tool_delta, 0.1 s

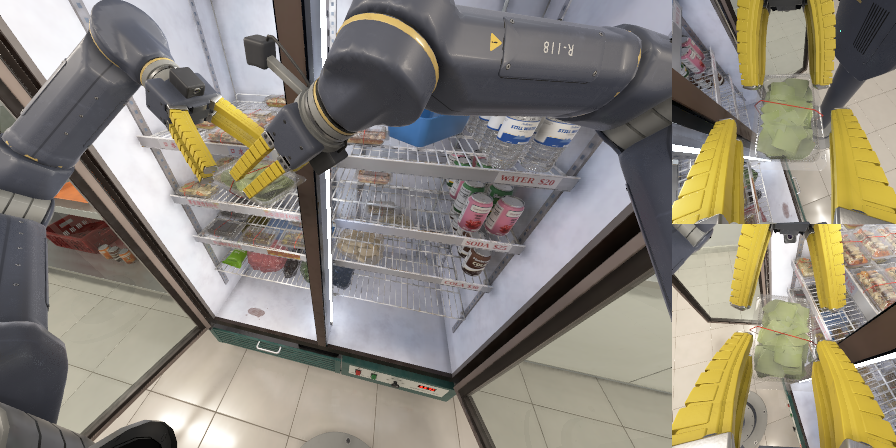R -109 170 329, -64 64 43, 56 -1 83, 72. L -163 169 367, 67 65 -36, -47 0 -88, 100. Camera 475, 0 65 76, 100 0 0

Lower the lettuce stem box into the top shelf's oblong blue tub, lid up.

R500500499500500500488 L500500498500500500499
